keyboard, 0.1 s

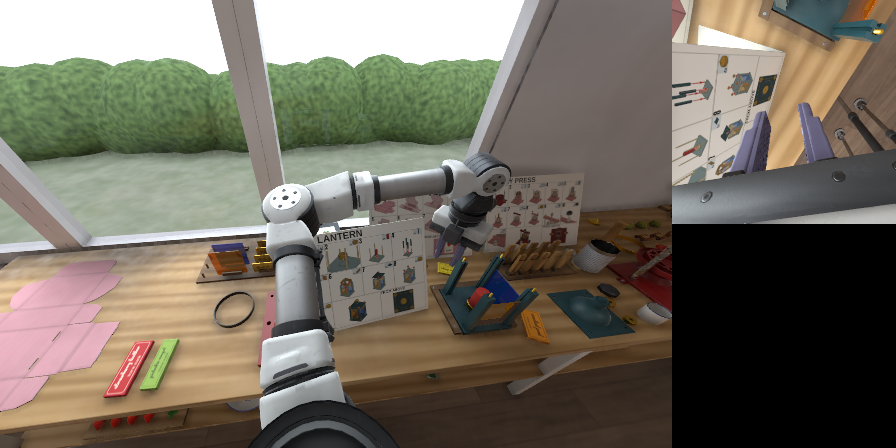R 275 414 383, 0 100 0, 69 0 -72, 29. Base. Head -7 39. Camera 676, 0 63 78, 100 0 0

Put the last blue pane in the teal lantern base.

> a24 r5 w7 q5
